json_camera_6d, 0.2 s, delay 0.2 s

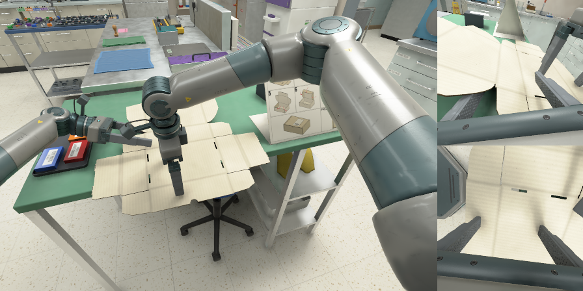R -128 79 632, -2 69 72, -29 -70 66, 127. L -238 -30 721, 92 16 35, 28 37 -89, 108. Base. Camera 488, 0 -76 -65
{"right": {"position": [-0.128, 0.079, 0.632], "rotation": [-0.958, 0.192, -0.214, -0.287, -0.699, 0.655], "gripper": 0.127}, "left": {"position": [-0.238, -0.030, 0.721], "rotation": [0.267, -0.917, -0.295, 0.278, 0.366, -0.888], "gripper": 0.108}, "base": [0.000, 0.000, 0.000]}

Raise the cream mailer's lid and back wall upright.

{"right": {"position": [-0.129, 0.082, 0.637], "rotation": [-0.958, 0.188, -0.219, -0.288, -0.592, 0.753], "gripper": 0.127}, "left": {"position": [-0.236, -0.030, 0.719], "rotation": [0.277, -0.907, -0.315, 0.281, 0.391, -0.876], "gripper": 0.108}, "base": [0.000, 0.000, 0.000]}
